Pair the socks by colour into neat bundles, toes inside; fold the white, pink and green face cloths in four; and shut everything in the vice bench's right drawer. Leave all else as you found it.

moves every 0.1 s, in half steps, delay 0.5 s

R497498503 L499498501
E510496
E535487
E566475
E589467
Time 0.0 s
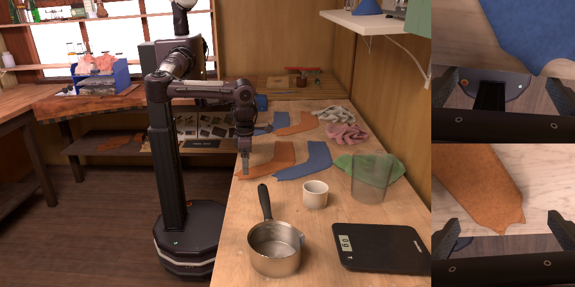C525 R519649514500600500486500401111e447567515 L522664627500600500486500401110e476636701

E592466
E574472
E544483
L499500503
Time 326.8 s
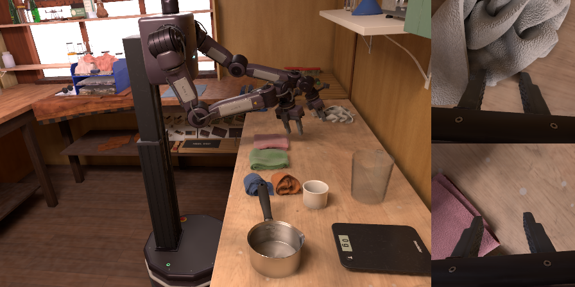C525 R578642567528596508569486429050e475607554 L633658643544590504508500400040e525583661

L496504499500500500494
hold
L496504499
hold
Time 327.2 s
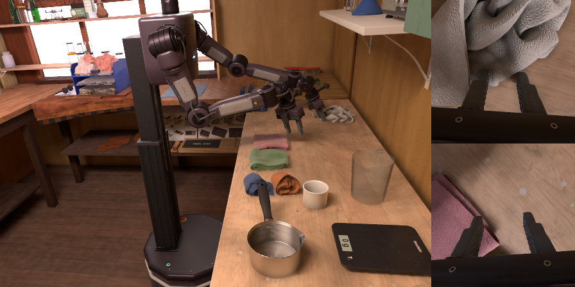C525 R578642567528596508569486429050e475607554 L634658643544590504508500400034e525583661

L496506499500500500494
hold
L494506500498500501494
hold
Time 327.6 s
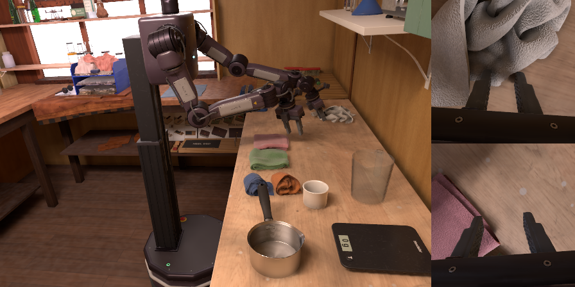C525 R578642567528596508569486429050e475607554 L634658643544590504508501400029e525582661

L493506498499500502493
hold
L493508498500502500495
hold
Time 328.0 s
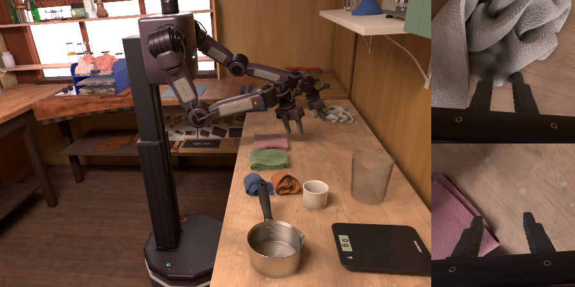C525 R578642567528596508569486429050e475607554 L634658643544590505509501400018e526582661

L491506498498500501495
L494508500499500502495
L494508500501500502495
L492508500500500500495
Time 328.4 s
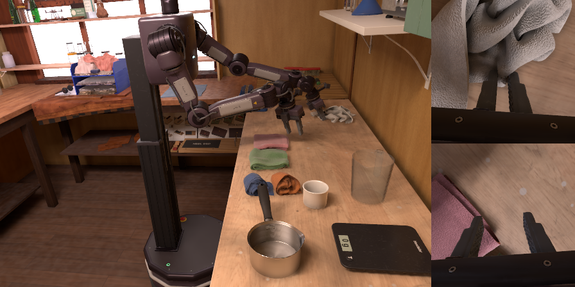C525 R578642567528596508569486429050e475607554 L634658643544590504508501400011e526582661

hold
hold
L492510500
hold
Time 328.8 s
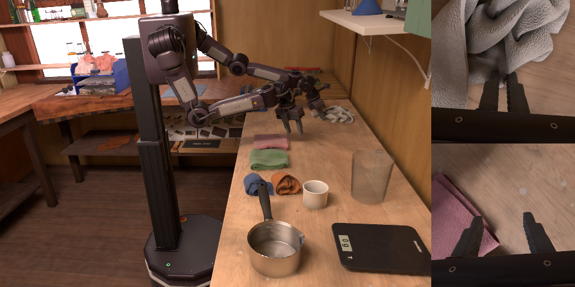C525 R578642567528596508569486429050e475607554 L634658643544590504508501400009e526581660

hold
hold
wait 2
L496498501
Le501498481
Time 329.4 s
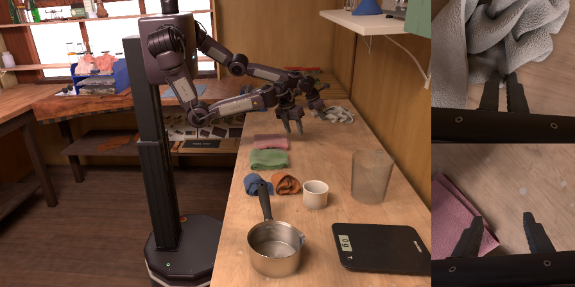C525 R578642567528596508569486429050e475607554 L634658643545589504508501400009e526582661

Le497504474
Le496504472
Le500500471
Le504494470
Le506490469
Le508488471
L485502498501500502500
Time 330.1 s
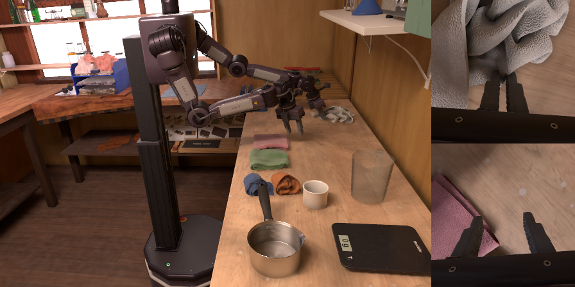C525 R578642567528596508569486429050e475607554 L635658643544590504508500400008e525583658

L473502501
L458490506499504502500
L444478507499506502500
L436480508499508502500
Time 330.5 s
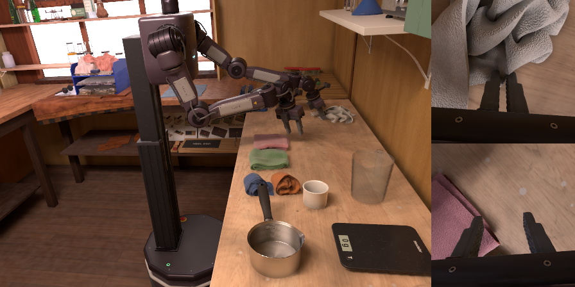C525 R578642567528596508569486429050e475607554 L635658643544590504508500400007e523584653

L432488509499508504500
L432494511500508506500
L434496508500508506500
L434496508500508506500
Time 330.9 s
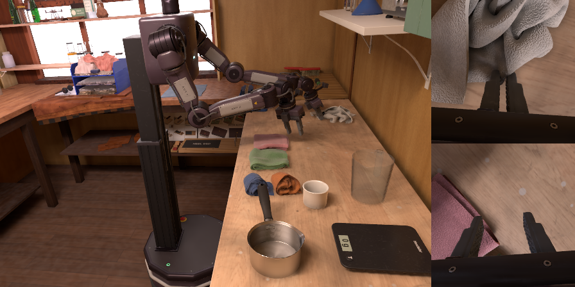C525 R578643567527596508569486429050e475607554 L629656644543590503506500400007e514594652

L434496508500508508500
L432498509500508508500
L432498509502508508500
L434498508502508508500
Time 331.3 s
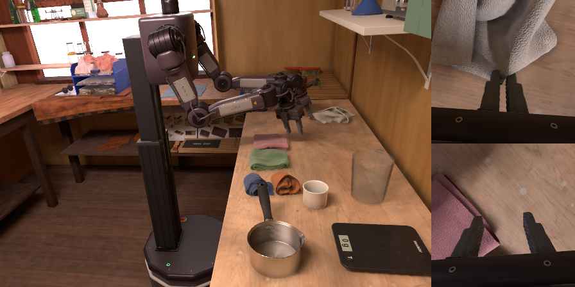C525 R578642567528596509569486429050e475607554 L615654646540592499500500400007e500603654

L434498508500510508500
L434498508500510508500
L434498508500510506500
L434498508502510506500
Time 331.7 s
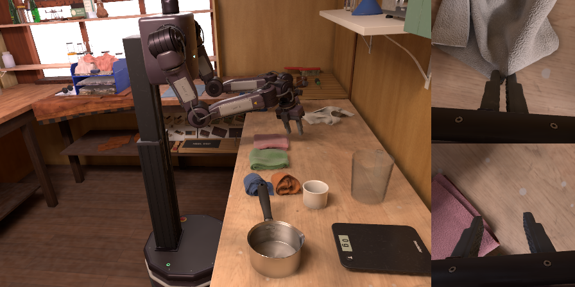C525 R578642567527596508569486429050e475607554 L600654648535594497494499400007e489608656

L431500507502510506500
L434500508502512508500
L434500508500512508500
L434502508500512506500
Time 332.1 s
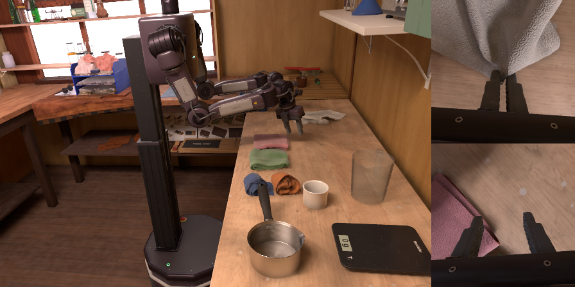C525 R578642567527596508569486429050e475607554 L587653649530595496488500401007e480610657

L433502506502512506500
L434502508502512506500
L434502508502512506500
L434502508502512506500
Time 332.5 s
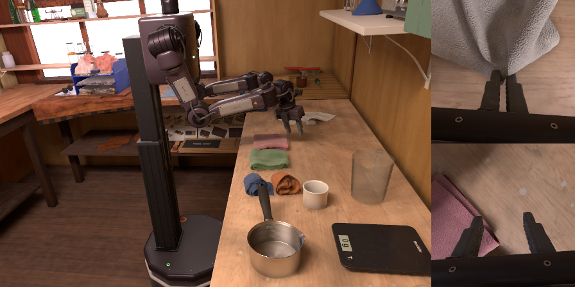C525 R578642567528596508569486429050e475607554 L573653651525597495480500402007e469611657

L436502508502514506500
L450502506502510506500
L468502503503506503500
L484500500
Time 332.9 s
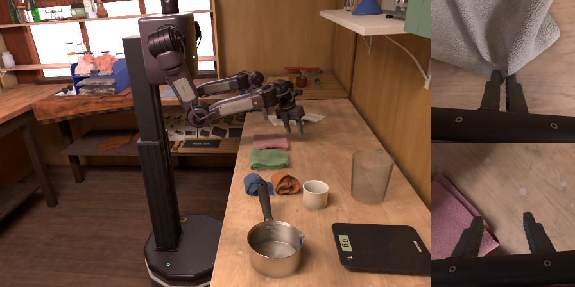C525 R578642567528596508569486429050e476607554 L558654653520598493471499404007e457611655

L496500501500502500500
L498500501
hold
L498498499
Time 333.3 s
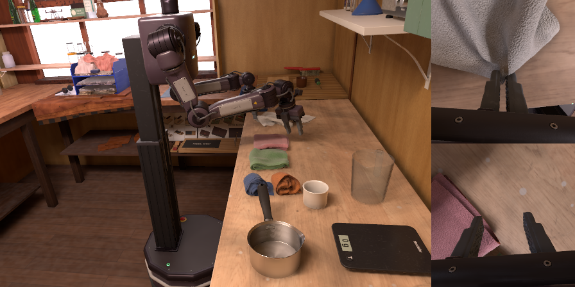C525 R578642567528596508569486429050e476607554 L545654655516598493463499407007e446609654

hold
hold
hold
L500500500
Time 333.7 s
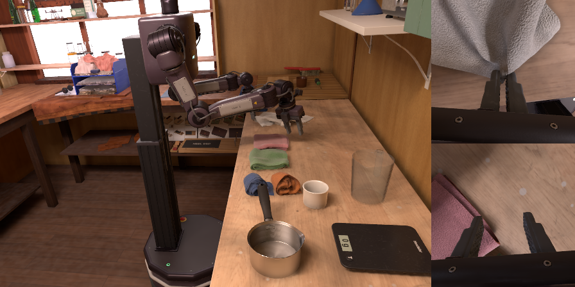C525 R578642567527596508569486429050e476607554 L544655655515599493462500408007e445608654

hold
L498500501
L498500501
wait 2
L495500497
L490500494
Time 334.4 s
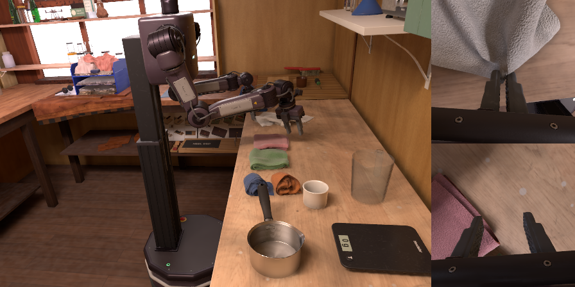C525 R578642567528596508569486429050e476607554 L544655655515599493462500408007e445608654

L485500490501500502500
L480498487501498502500
L477498486501498502500
L477500486501498502500
L477502486501498502500
L477500486500496500500
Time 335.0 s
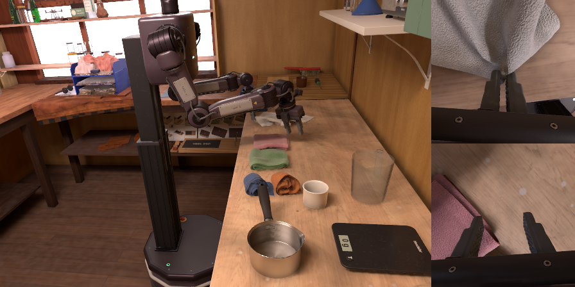C525 R578642567527596508569486429050e476607554 L543655654515599493462499408007e444608655

L479500485
L480500487502498501500
L485500490
L488500495
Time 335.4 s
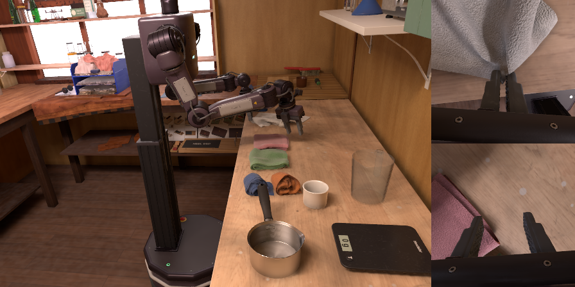C525 R578642567528596508569486429050e476607554 L539655652514599494464499407007e441607657

hold
hold
L498498499
L498498499500500500515
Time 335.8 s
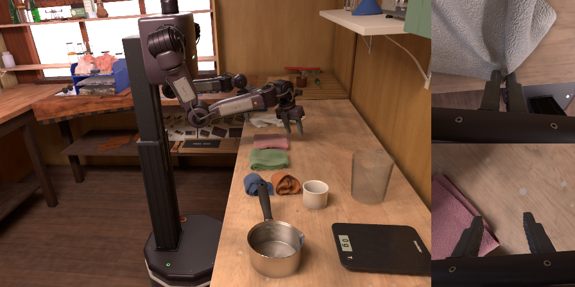C525 R578642567528596508569486429050e476607554 L535655649513599495466500406007e437606662

hold
L500496500500500500532
L499490498
L501480496499496498524
L506460490498488492500
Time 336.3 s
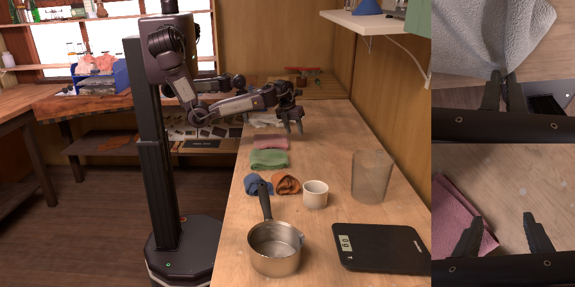C525 R578642567528596508569486429050e476607554 L533655648513599495466500406007e436605663

L510442483497480488500
L512450478497474490500
L514466475498472492500
L513476473499472496500
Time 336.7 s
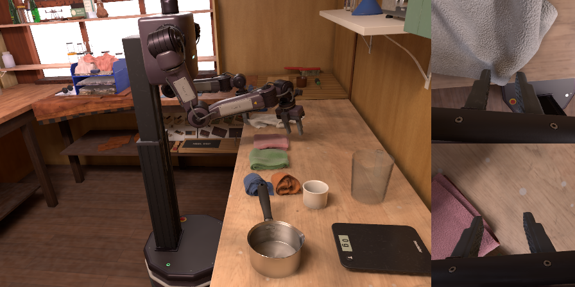C525 R578642567528596508569486429050e476607554 L533654648513599495467500406045e437605664

L513480473499472498503
L511484472499470498500
L510486470499470498500e566502542
L508490469499470498500e567502531
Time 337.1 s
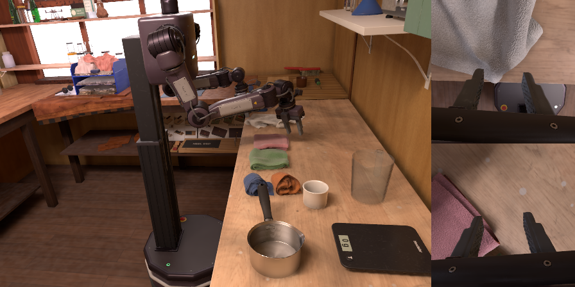C525 R578642567528596508569486429050e476607554 L536644644521598496483500401047e441606674

L508492469499472498500
L504496478500480500500
L501498487500488500500
L500498492
